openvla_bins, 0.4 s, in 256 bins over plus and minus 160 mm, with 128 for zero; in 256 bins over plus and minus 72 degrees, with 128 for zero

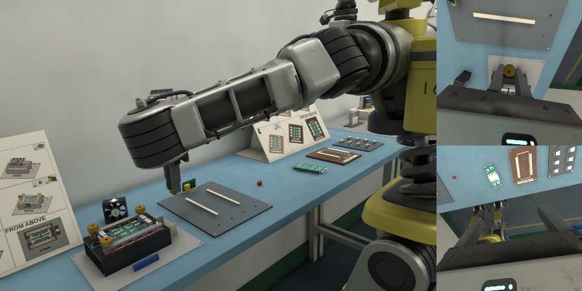R 396 -266 1023, 7 96 28, 75 -24 62, 110. L -111 100 805, 7 96 29, 55 20 -81, 23. Base. Camera 428, -7 -96 -28

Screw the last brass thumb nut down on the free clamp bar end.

128 128 128 128 128 128 255 109 151 77 122 57 107 25 128 128 128
